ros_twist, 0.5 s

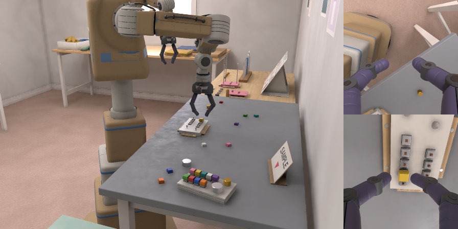R 335 -151 911, 0 0 -100, -83 56 0, 26, tips 0 -21 146, 0 21 147. L 306 321 1062, 0 1 -100, 94 33 0, 32, tips 0 24 147, 0 -24 147. Base. Camera -132 -1377 1378, 24 91 -34, 97 -26 -1

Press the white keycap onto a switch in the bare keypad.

right_twist: {linear: {x: -0.063, y: -0.197, z: 0.018}, angular: {x: -0.01, y: 0.01, z: 0.57}}
right_gripper: {position: 0.026}
right_thumb: {thumb_x: 0.000, thumb_y: 0.000, thumb_z: 0.000}
right_index: {index_x: 0.000, index_y: 0.000, index_z: 0.000}
left_twist: {linear: {x: 0.000, y: 0.000, z: 0.000}, angular: {x: 0.00, y: 0.00, z: 0.00}}
left_gripper: {position: 0.032}
left_thumb: {thumb_x: 0.000, thumb_y: 0.000, thumb_z: 0.000}
left_index: {index_x: 0.000, index_y: 0.000, index_z: 0.000}
cmd_vel: {linear: {x: 0.000, y: 0.000}, angular: {z: 0.000}}
